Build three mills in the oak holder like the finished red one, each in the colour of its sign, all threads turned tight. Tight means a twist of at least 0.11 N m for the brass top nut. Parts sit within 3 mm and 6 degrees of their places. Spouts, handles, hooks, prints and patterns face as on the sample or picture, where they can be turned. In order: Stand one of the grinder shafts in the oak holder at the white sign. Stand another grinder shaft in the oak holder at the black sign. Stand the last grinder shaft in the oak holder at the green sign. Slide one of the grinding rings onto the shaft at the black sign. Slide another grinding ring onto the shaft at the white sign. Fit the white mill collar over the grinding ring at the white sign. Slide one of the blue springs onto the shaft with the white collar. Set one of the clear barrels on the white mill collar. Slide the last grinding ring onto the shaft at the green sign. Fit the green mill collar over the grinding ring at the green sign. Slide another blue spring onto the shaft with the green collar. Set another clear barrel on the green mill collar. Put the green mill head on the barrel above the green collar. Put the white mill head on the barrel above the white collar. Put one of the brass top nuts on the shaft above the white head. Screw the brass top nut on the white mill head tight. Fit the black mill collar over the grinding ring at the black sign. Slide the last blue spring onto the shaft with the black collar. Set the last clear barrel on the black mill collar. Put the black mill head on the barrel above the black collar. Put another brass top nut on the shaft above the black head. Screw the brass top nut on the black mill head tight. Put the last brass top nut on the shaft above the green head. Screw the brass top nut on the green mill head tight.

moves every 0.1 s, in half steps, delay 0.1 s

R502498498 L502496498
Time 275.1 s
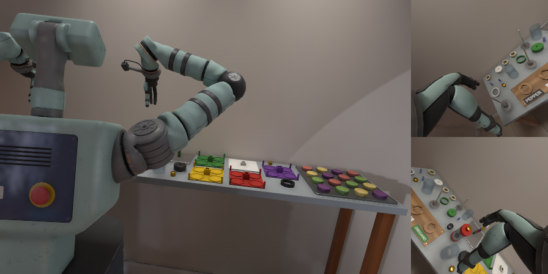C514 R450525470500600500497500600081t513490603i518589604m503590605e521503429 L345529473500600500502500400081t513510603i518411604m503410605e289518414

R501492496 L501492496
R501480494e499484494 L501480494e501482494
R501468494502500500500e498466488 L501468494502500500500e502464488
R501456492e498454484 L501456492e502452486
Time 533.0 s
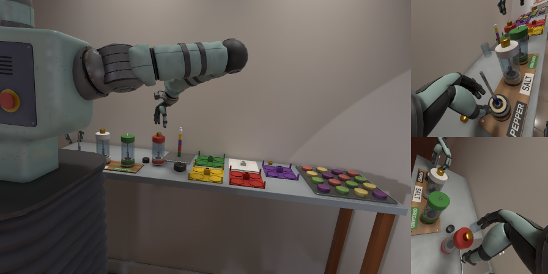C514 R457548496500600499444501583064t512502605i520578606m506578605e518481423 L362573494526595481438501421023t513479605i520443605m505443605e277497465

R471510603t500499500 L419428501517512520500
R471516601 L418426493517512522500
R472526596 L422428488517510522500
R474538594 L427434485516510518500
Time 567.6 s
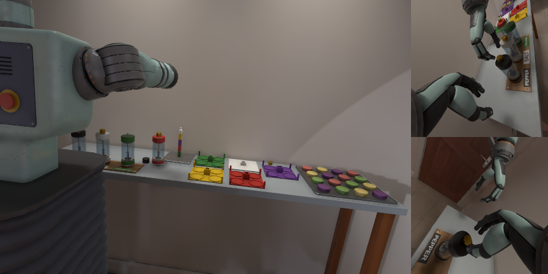C514 R370550491500600500410500544032t513517604i520561605m506561605e464499473 L334549493500600500428500431032t513483604i520438605m506438605e263474437

Re496572488
R504500497
hold
hold
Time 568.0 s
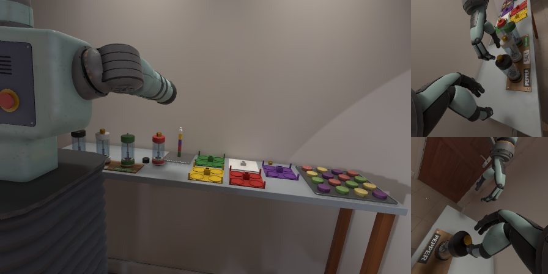C514 R370550491500600500410500545032t513517604i520561605m506561605e464514471 L333549493500600500428500431032t513483604i520438605m506438605e263474437

R502498498
R500512498
R500528498
R502534498
R504532497
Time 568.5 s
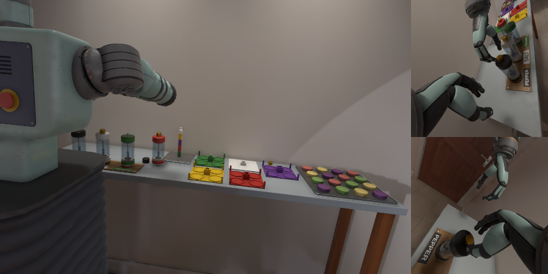C514 R370555491500600500410500545032t513517604i520561605m506561605e464517470 L333549493500600500428500431032t513483604i520438605m506438605e263474437

R501518496
hold
hold
R502496498t500502500i500497500m500497500
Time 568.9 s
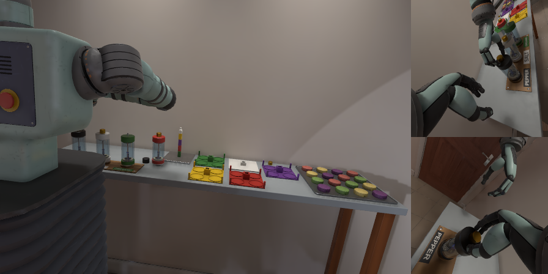C514 R370558491500600500410500545032t513517604i520561605m506561605e464519469 L333549493500600500428500431032t513483604i520438605m506438605e263474437

Rt500505500i500494500m500495500
Rm500495500
Rt500504500i500494500m500495500
Rt500504500i500494500m500495500
Rt500504500i500494500m500495500
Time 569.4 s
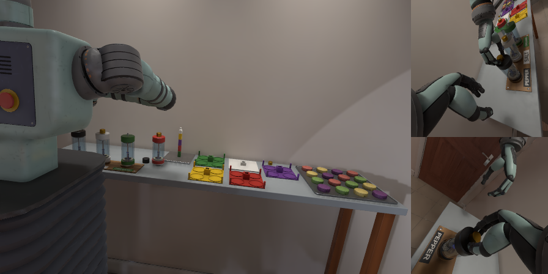C514 R370558491500600500410500545022t513521604i520555606m505556605e464519470 L333549493500600500428500431032t513483604i520438605m506438605e263474437

Rt500504500i500498500m500495500
Rt500499500i500500499m500495500
Rt500504499i500496499m500499499
Rt501509498i499493498m500497498
Rt501511497
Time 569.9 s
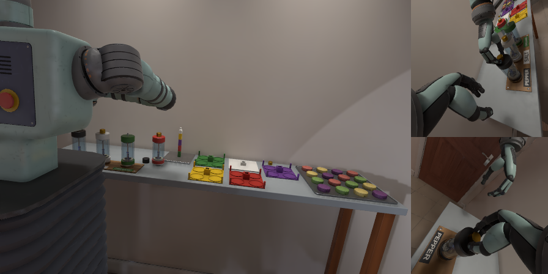C514 R370558491500600500410500545017t513522605i520552605m506552606e464519470 L333549493500600500428500431032t513483604i520438605m506438605e263474437

hold
Rm500496499
hold
Ri499494498
R502496498500504500500m499496498
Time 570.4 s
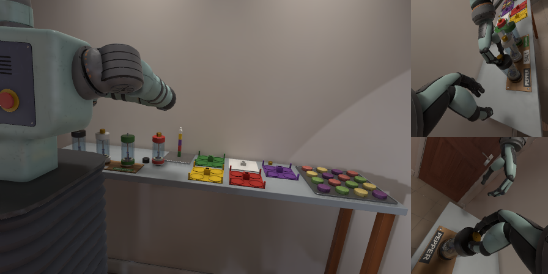C514 R370558491500600500410500545015t513524604i520551606m506551605e464519470 L333549493500600500428500431032t513483604i520438605m506438605e263474437

R504498497500530500500t500510497
R504498497502562500500
R502498498502588498500t501511497i499494498e461500507
R500498498500602500500t503512497i499493498m500495498 L502496498
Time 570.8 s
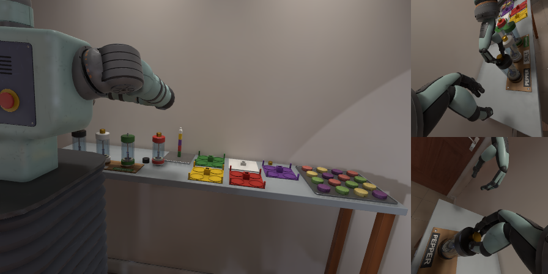C514 R370559491501600500436500577015t511524604i521551605m505551605e460519470 L333549493500600500428500431032t513483604i520438605m506438605e263474437

R500496498500608500500t503513497
R502496498502606500500i498493498
R502496498502594500500t503512497
R502496498502578500500
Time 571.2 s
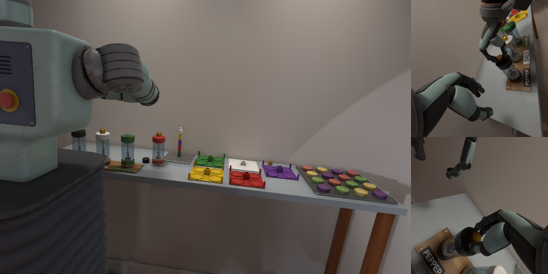C514 R370558491500600500500500600014t512524604i521551605m505551605e447516472 L333549493500600500428500431032t513483604i520438605m506438605e263474437

R501496496502546498500
Rt502509497i499494498m500496498
R504496497500502500500t501503499i500498499m500499499
Rt500499500i500501500m500501500
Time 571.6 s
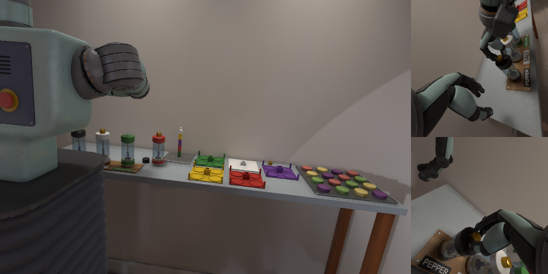C514 R370558491500600501528499596015t512524604i521551605m505551605e438510473 L333548493500600500428500431032t513483604i520438605m506438605e263474437

Rt500499500m500502500
Rt500498500i500502500m500502500
Rt500498500i500503500m500503500
Rt500495500i500507500m500506500
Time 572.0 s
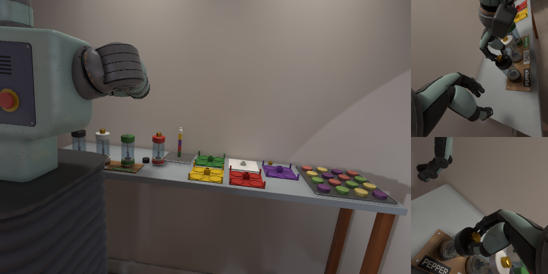C514 R370558491500600501528499596019t512522604i521553606m505553605e438510473 L333548493500600500428500431032t513483604i520438605m506438605e263474437

Rt500497500
Rt501499500i499504500
hold
hold
hold
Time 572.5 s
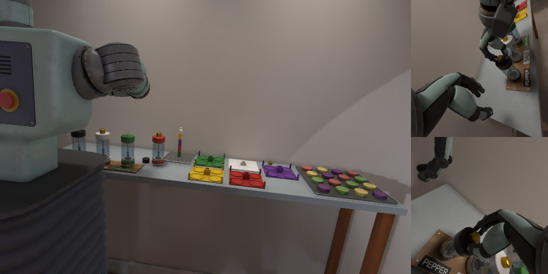C514 R370558491500600501528499596027t513519604i520559606m505559605e438510473 L333548493500600500428500431032t513483604i520438605m506438605e263474437

R502498498500496500500
R502498498500472500500
R502498498500442500500
R504496497500422500500
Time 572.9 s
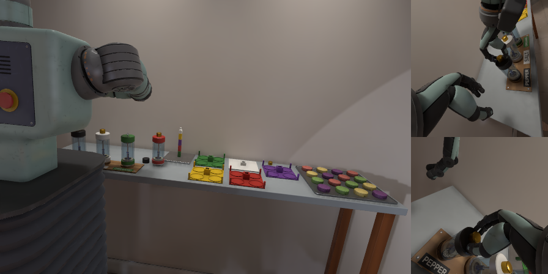C514 R370558491500600500513500599027t513519604i520559606m505559605e440512473 L333548493500600500428500431032t513483604i520438605m506438605e263474437

R504496497500410500500
R502496498500402500500
R502496498500400500500
R502496498498402502500
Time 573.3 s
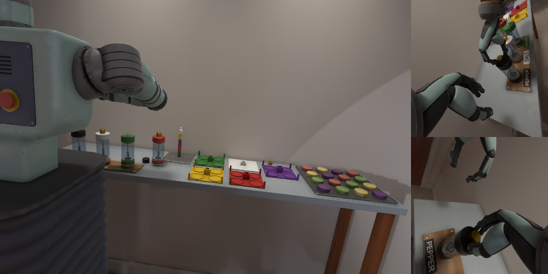C514 R370558491501600500447500585027t513519604i520559606m505559605e455520471 L334548493500600500428500431032t513483604i520438605m506438605e263474437

R502498498498402502500
R502496498500402500500
R502496498498402500500
R500496500498402502500e476506503
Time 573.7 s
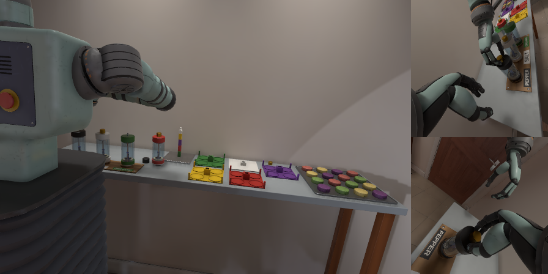C514 R370558491502600501404501526027t513519604i520559606m505559605e464519469 L333548493500600500428500431032t513483604i520438605m506438605e263474437

R500494498498402502500
R502496498500402500500
R502496498500402500500
R501496496500402500500
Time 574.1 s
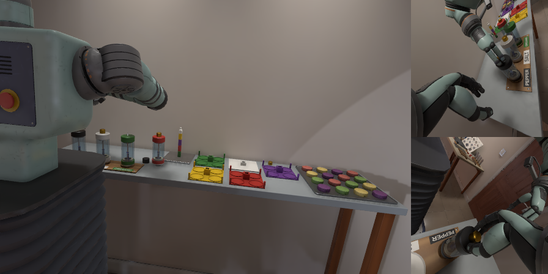C514 R370558491501600500416500446027t513519604i520559606m505559605e451519471 L333548493500600500428500431032t513483604i520438605m506438605e263474437

R499494496500404500500
R499496496500414500500
R501496496502430500500
R504496497502460500500
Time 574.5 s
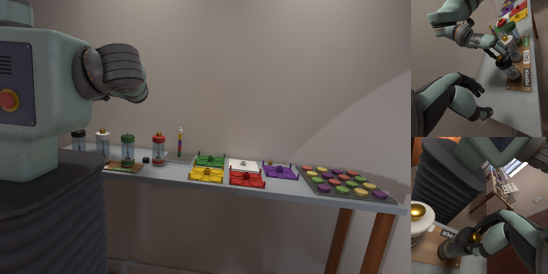C514 R370558491500600500460499408027t513519604i520559606m505559605e437515472 L333548493500600500428500431032t513483604i520438605m506438605e263474437

hold
hold
hold
hold
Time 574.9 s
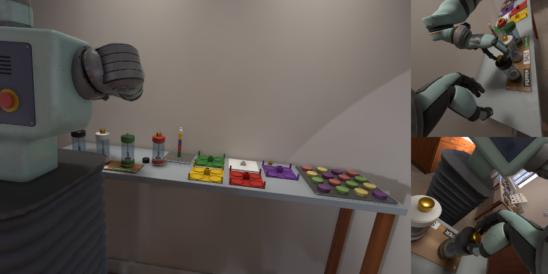C514 R370558491500600500470500405027t513519604i520559606m505559605e432513471 L333548493500600500428500431032t513483604i520438605m506438605e263474437

R499500496t500505500i500494499m500496500
R499500496500498498500
Ri500494500m500496500
R502498498502500500500t500504500i500496500m500495500
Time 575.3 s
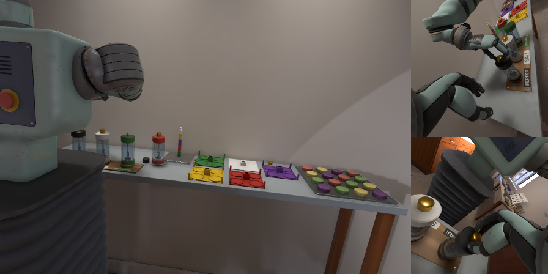C514 R370558491501600500471500404020t513523604i520555605m505556605e431513471 L333548493500600500428500431032t513483604i520438605m506438605e263474437

Rt500499500i500496500
Ri500501500m500495500
Rt500503499i500499499m500500499
R502498498500506500500t501509498i499497499m500499499
